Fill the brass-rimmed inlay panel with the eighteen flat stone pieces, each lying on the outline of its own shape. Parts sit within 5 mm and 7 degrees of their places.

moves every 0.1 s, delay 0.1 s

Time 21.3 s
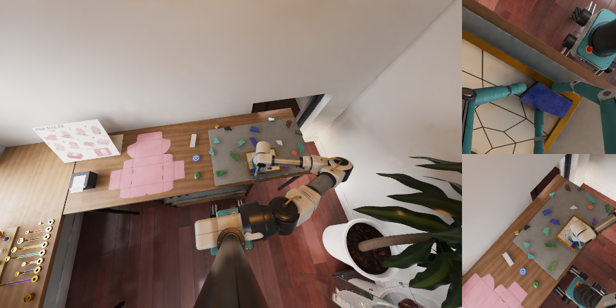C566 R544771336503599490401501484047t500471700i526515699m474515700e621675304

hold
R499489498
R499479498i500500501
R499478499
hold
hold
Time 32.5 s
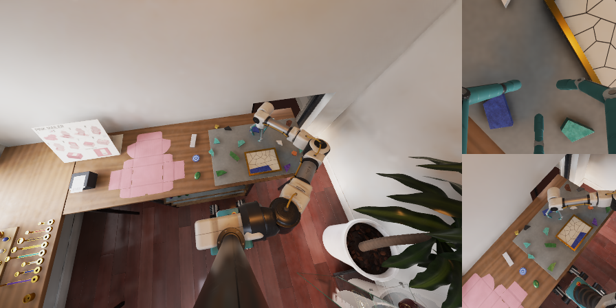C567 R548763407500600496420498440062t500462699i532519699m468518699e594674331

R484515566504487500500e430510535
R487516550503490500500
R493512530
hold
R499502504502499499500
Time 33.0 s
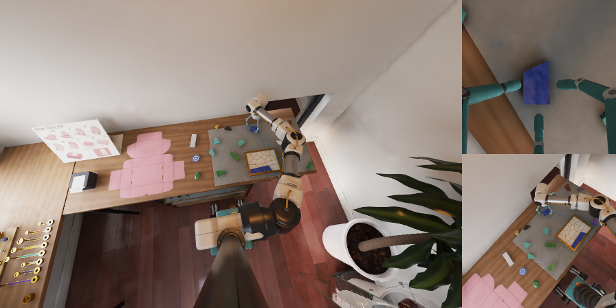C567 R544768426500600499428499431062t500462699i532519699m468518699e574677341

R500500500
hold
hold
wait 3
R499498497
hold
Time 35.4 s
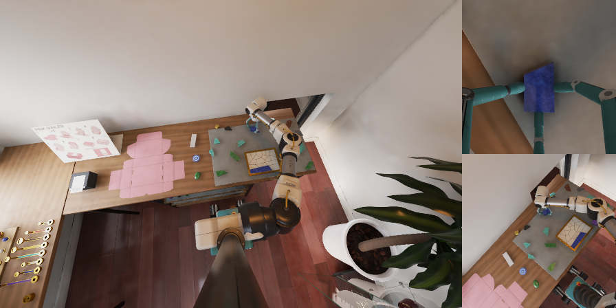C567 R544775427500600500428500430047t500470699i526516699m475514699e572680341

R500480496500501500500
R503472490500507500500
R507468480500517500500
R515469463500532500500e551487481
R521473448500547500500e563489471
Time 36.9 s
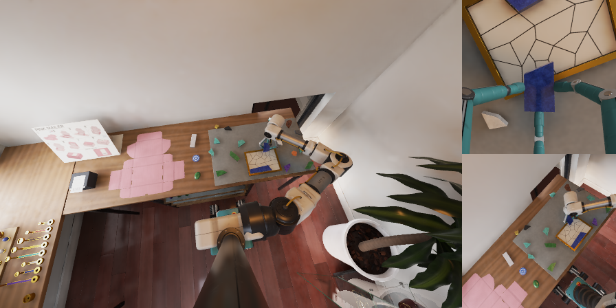C567 R566761374503600498440503580047t500470699i526516699m475514699e623669303

R528505429500565497500
R527509432500563497500
R523513442500553498500
R517514456500541498500
R510511472500526499500
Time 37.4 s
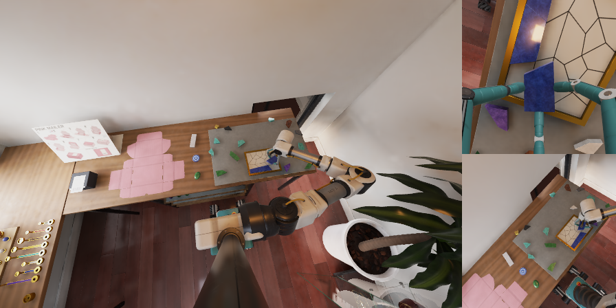C566 R576764349504600496516503599047t500470699i526515699m475514699e632663285

hold
hold
hold
hold
hold
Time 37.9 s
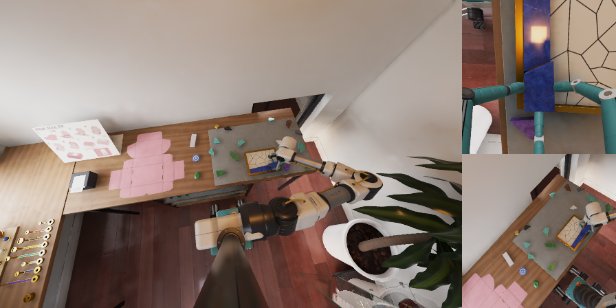C566 R578767344504600495533503594047t500470699i526515699m475514699e633662283

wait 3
R499499500
Ri477483492m522489493
hold
hold
R499498499
hold
hold
R499500498501502499500i476484492m520488493
R500502498501503498500
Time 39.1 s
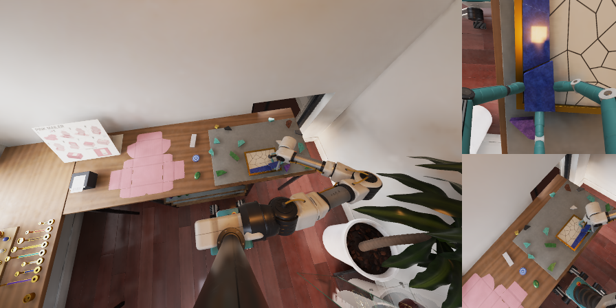C566 R578767344504600495533503594047t500470699i527515699m476515699e633663283

R500505497501503498500
R500507498
R500508498
R500508498
R500506498
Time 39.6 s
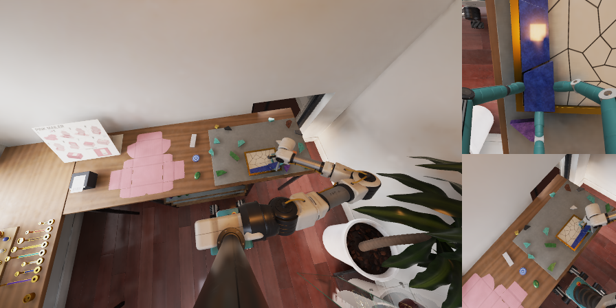C566 R579770344505600496535502594047t500470699i527515699m476515699e632664284

R499503497
R499501497
R499500496t500514497i482488495m515491496
Rt500505499i494496499m505497499
Rt500499500i501500500m500501500
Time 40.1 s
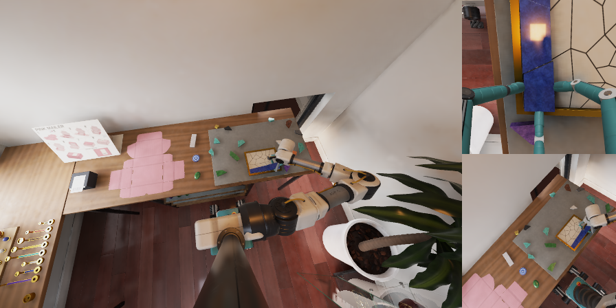C566 R579771343505600496535502594048t500470699i527516699m475515699e632664283

Ri501500500m499501500
R499499498t500498500i501500500m499501500
Rt500497500i501500500m498501500
Rt500496500i502501500m498501500
hold
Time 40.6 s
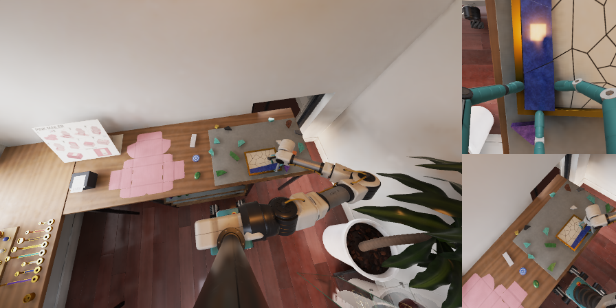C566 R579771343505600496535502594054t500466699i529517699m473517699e632664283

Rt500498500
hold
Rt500499500
hold
R499497499
R499489499t500501500
R499481499m498501500
R499481499
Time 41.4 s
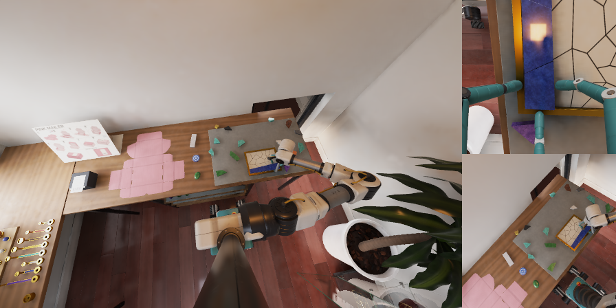C566 R579769343505600496535502594057t500465699i530518699m472517699e633663283

Rt500500501m497501500
Rt500499501
hold
Ri501501500
hold
R498497498t500503500i498499500m502499500
R489489497500497500500i497498500m503498500
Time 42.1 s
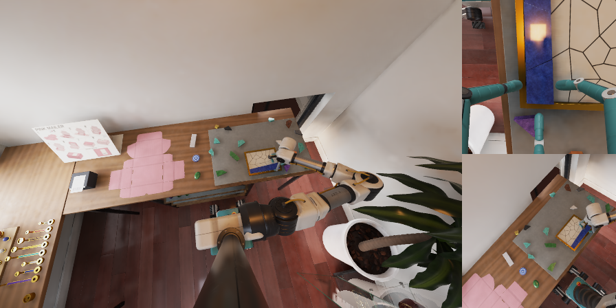C566 R579766343505600496535502594060t500464700i531518699m469518699e633662282

R476481496500492500500t500509498i489493498m511493498
R454481494500485501500t500501500i499499500m500499500
R435486492500479501500t500499500i501500500m499500500
R421493491499475502500t500497501m496502501e479524544
R414496490499472502500
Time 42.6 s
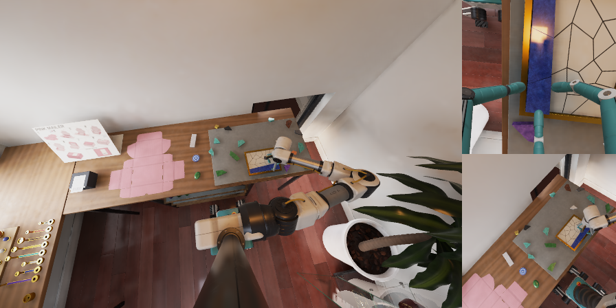C566 R565761342505600497521502598051t500468699i527515699m473515699e629667291

R412498489499472502500
R411498488500471502500
R412499488500471502500
R412499488500471503500e447529554
R412499488500471503500e441526553
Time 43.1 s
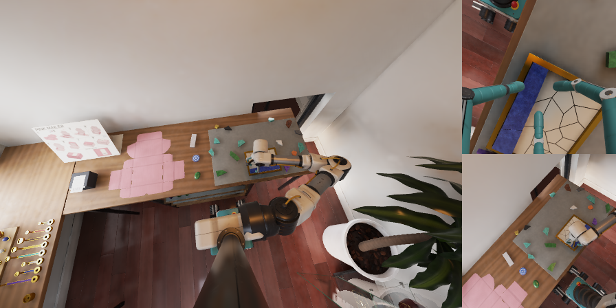C566 R532761338504600498483503598052t500468700i528516699m472516699e613680313

R412499489501472502500e435524551
R411503488501472502500e430524547
R411507489501472502500e425523542
R411512488500471502500e423522536
R414515488501472502500e423519529
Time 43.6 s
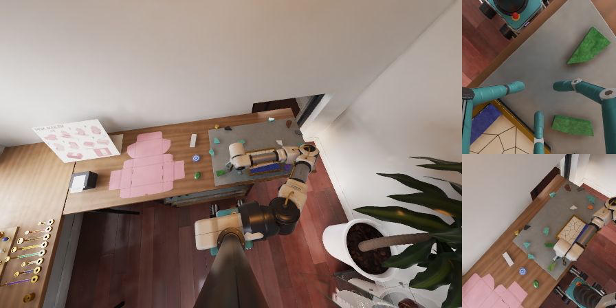C567 R499762335502600499448502585052t500468700i528516699m472516699e585689332

R428516490501476502500
R445517492501482502500
R467513494501489501500
R483507496
R493502498
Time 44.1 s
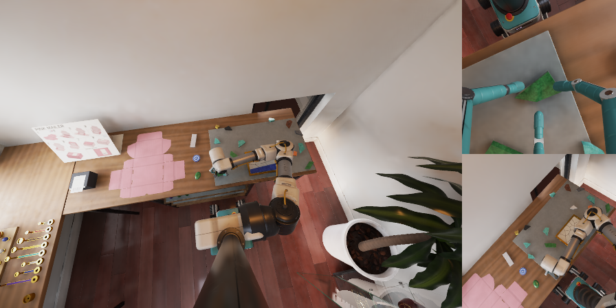C567 R476769332501600500427501568052t500468700i528516699m472516699e567694338

hold
hold
hold
hold
R499507498
R500514498500499500500t500503500i498499500m502499500
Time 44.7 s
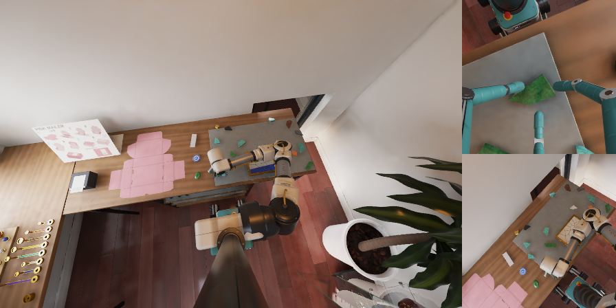C566 R475769332500600500426500567052t500468700i528516699m472516699e566695338

R500518498t500504499i496498499m504498499
R500516499t500509498i489494498m511494498
Rt500504500i498499500m503499500
R499505499t500503501i502501501m502499501
Rt500503500i495498500m504498500
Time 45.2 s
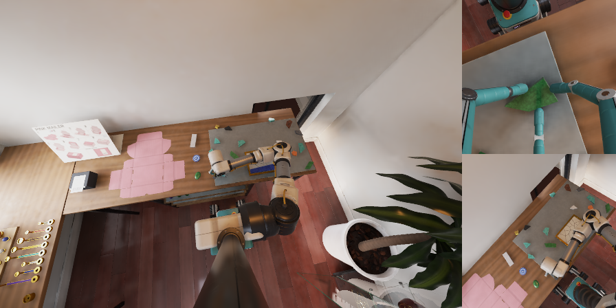C566 R475775332500600500426500567041t500474699i524513699m477514699e566697337

R499499499t500506498i489494498m510493498
R499491499t500509497i487493497m513492496
R501482499t500510498i487493497m514491496
R509474502499501500500t500511497i486493496m515491495
R521469504498502500500t500512497i485492496m517490495
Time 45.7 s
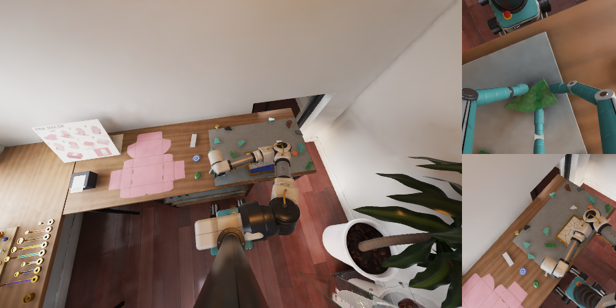C567 R476771332500600500426500567037t500475699i521512699m478513699e567696337

R541470509497504499500t500513497i484491495m518489494
R559475513496506499500t500514496i482490494m519487493
R572482516495507499500t500515496i481489494m520486493e571473479
R578489517495507499500t500516495i480489493m522486492e574473472
R580494517495507498500t500517495i479488493m523485491e572473467
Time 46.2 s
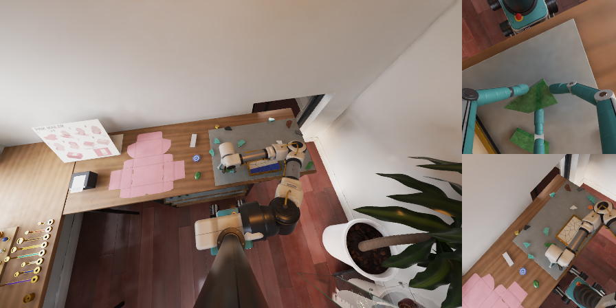C567 R497763337500600495430504572036t500476698i521512699m478512699e588687332

R581497518495507498500t500518494i478488492m525484490e566474463
R580501518495508498500
R578505517495507497500
R566510514496506498500
R551513510497505498500
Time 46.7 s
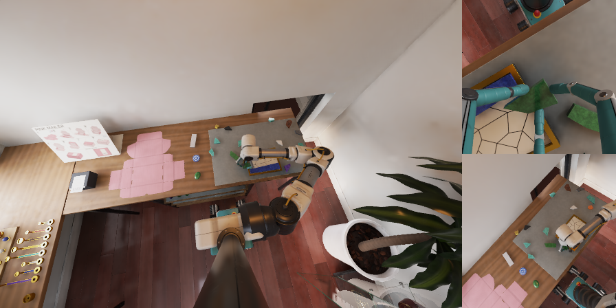C566 R527764343502599488438510578036t500476698i521512699m479513699e610678318

R531511506
hold
hold
R500499499500500499500t500517496m524482490
hold
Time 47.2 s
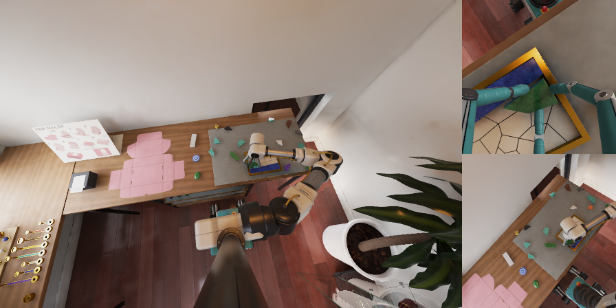C567 R535767345502599486440512579036t500476698i520512699m479513699e613677314

hold
R499500498501499500500
R499502498501499501500
R499504497
R499505498501499501500
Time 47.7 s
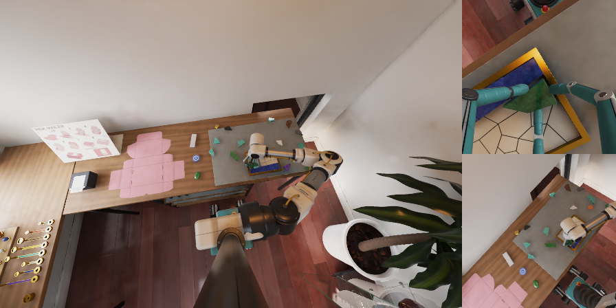C566 R535767344502599487439512579036t500475699i520512699m478512699e614678313

R499506498
R499506499
R499504498
R499502497
R499500496
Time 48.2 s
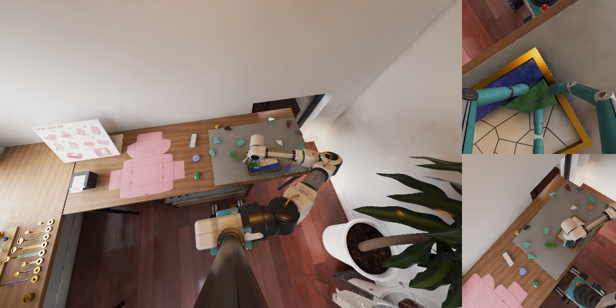C566 R535770344501599488439511578036t500475699i520512699m478512699e614679313

R500500495t499514496i485491495m519488493
Rt500505499i495497499m507496498
Rt500499500i500501500m499500500
Rt500498500i501501500m499500500
Rt500498500i501501500m498500500
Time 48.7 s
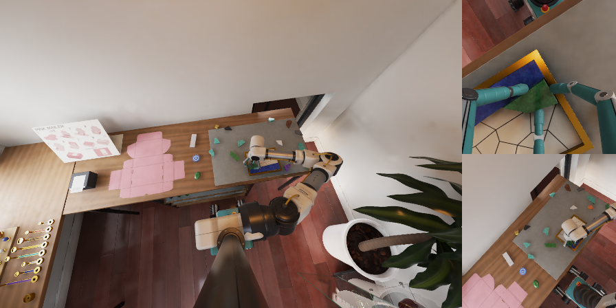C566 R535770343501599488439511578040t500474699i522513699m476513699e614679312

R499499499t500498500i502501500m498500500
Rt500498500m498501500
Ri503501500
Rt500498500i503501500m499502500
Rt500499501
R499497499t500499501
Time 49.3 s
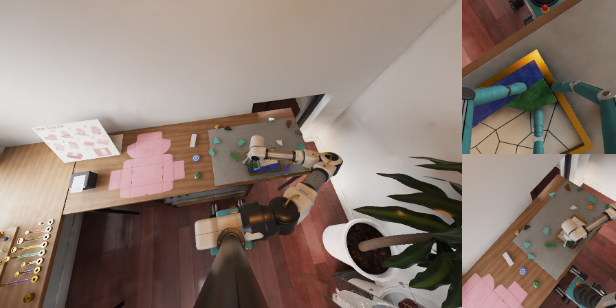C566 R535770343502599488439511578047t500470699i526515699m474515699e614679312

R499489499
R499481499
R499481499
hold
hold
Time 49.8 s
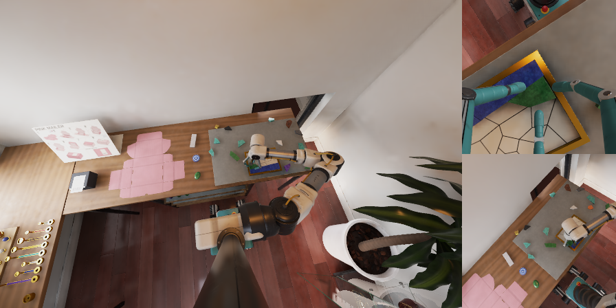C566 R535765343501599488439511578048t500470700i526515699m474515699e615677313

hold
hold
R510490499500501500500t500501500
R524484500501502500500i499500500m501500500
R548483502502503500500
R568489503503505500500
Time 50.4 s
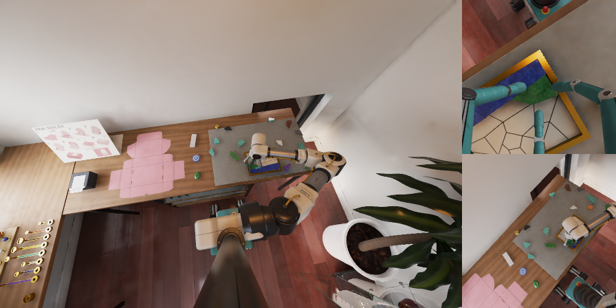C567 R539763343501599488440510579047t500471700i526515699m474515699e619674308

R582494503503506500500
R589497503503506499500
R591498504503506499500
R592498504503506499500
R592498504503507499500
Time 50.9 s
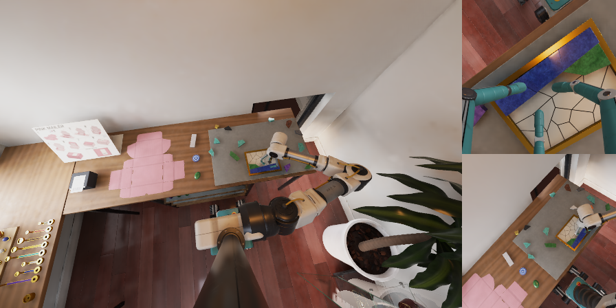C566 R570761346501600492446507584046t500471700i525515699m475515699e632663286

R593498504503507499500
R592498504503507499500
R592498504503506500500
R592502505504506500500
R592506505504506499500
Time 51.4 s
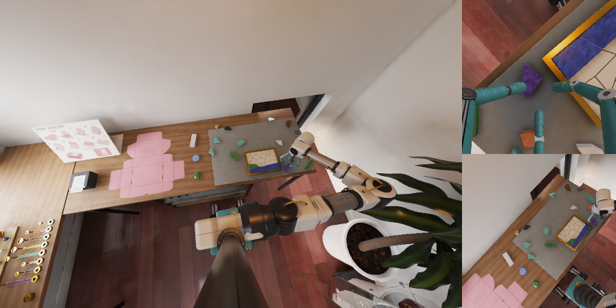C566 R605761348500600495453505588046t500471700i525515699m475515699e636653270

R592510504504507499500e503496486
R590513504503507499500e502501493
R576515503503506499500
R558516502
R534512500502502499500
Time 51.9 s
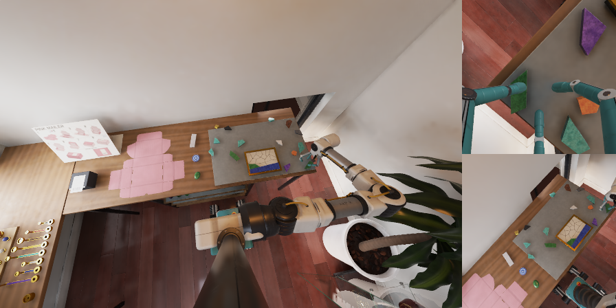C566 R638766350499600499461501592046t500471700i525515699m475515699e636652267

R517507500501501499500
R506502499
hold
hold
hold
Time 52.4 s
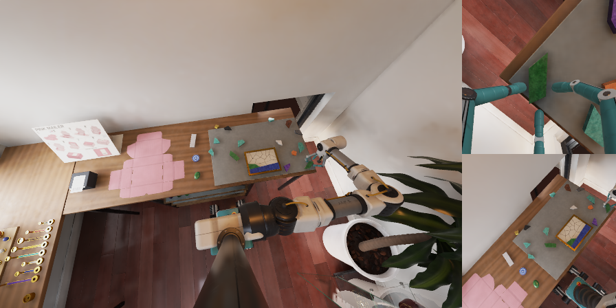C566 R645769350500600500462500593046t500471700i525515699m475515699e636653268

hold
hold
R498498499
R498498498
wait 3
R500506498500501500500
R500513497t500502500i498499500m502499500
R500517497t500504499i496497499m504497499
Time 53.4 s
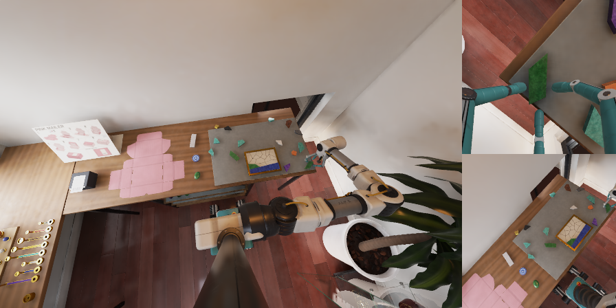C566 R645770350500600500463500593045t500471700i525515699m475515699e636653268

R500515498t500509497i489494497m510494497
R499510498t500504500i497498500m502498500
Rt500502501i498499501m502499501
Rt500501500i498498500m502499500
R499499499t500506498i492494497m509495497
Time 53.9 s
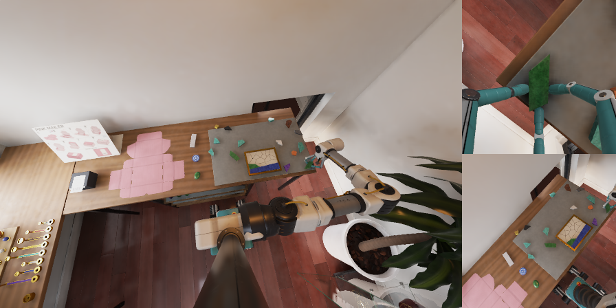C566 R645774349500600500463500593034t500476699i519512699m480512699e636654270

R499490499t500509498i489493497m512493497
R497481499500501500500t500510498i488493497m512493497
R489472499500503500500t500511497i487492496m512493497
R477469499499505500500t500512497i486490495m512492496
R456470499498509500500t500512496i485489494m513491495
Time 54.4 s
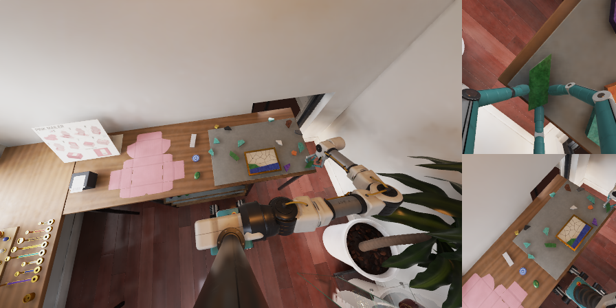C566 R642768349500600499465500594030t500478699i518511699m483510698e636652267

R437473499497513499500t500513496i484488494m515491495
R423479499497516499500t500514496i483487493m516490494
R417485499497518499500t500515496i482486493m517489494
R415490499496519499500t500517495i480485492m518489493
R415495498496519499500t500518494i479484491m519488492
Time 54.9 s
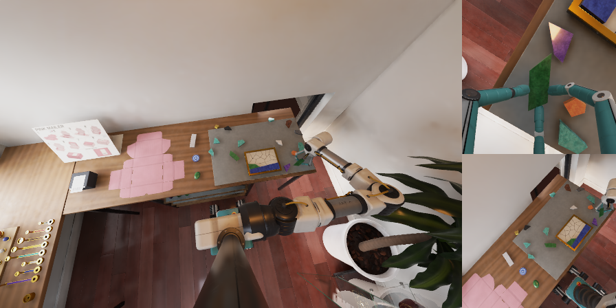C566 R616761350501600496484504599029t500478698i517511699m483510698e636653270

R414497499496519499500
R414498499497519498500
R414499499497519498500e487521543
R414501499497519498500
R415505499496518498500
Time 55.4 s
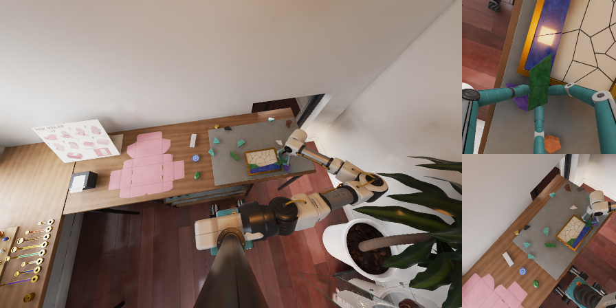C566 R584761350502600491509509599028t500478698i517511699m484510698e632661284

R418509498496518498500
R430513498497515499500i480483491m519488493
R446515498498512499500
R467511498
hold
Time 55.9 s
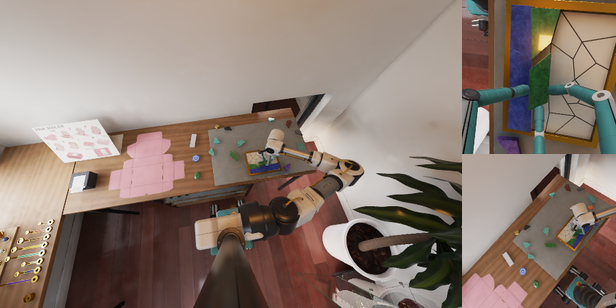C567 R559766349502599486528513595028t500478698i518510699m484510698e624670300

R493502499
hold
hold
Ri479482491m518487493
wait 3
R500498499
hold
hold
